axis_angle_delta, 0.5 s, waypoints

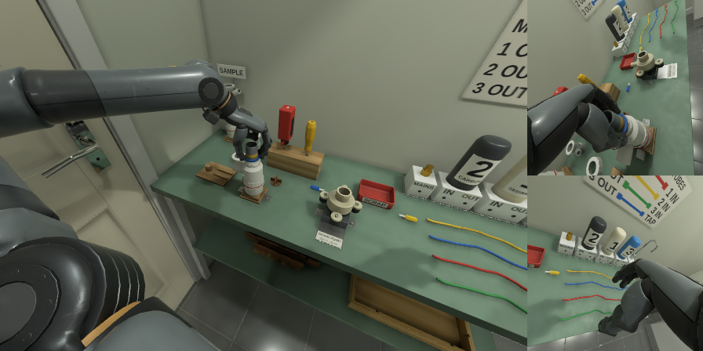R 480 -267 233, 0 0 -100, 87 -49 0, 74, tips 17 1 123, 28 92 125, 6 92 124, -13 40 67. L 505 289 161, -2 2 -100, -75 66 3, 35, tips 17 -19 124, 26 -71 125, 6 -71 124, -13 -42 56. Base. Camera 123 41 483, 65 37 -66, 49 -87 0

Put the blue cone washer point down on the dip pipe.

right position: 0.0 0.0 0.0; gripper: 7.4; thumb: 0.0 0.0 0.0; index: 0.0 0.0 0.0; middle: 0.0 -0.1 0.0; ring: 0.0 0.0 -0.1
left position: 0.0 0.0 0.0; rotation: 0.21 0.97 0.14 0.1; gripper: 4.2; thumb: 0.0 0.4 0.0; index: 0.0 -0.4 0.0; middle: 0.0 -0.4 0.0; ring: 0.0 0.0 0.0
base: 0.0 0.0 0.0
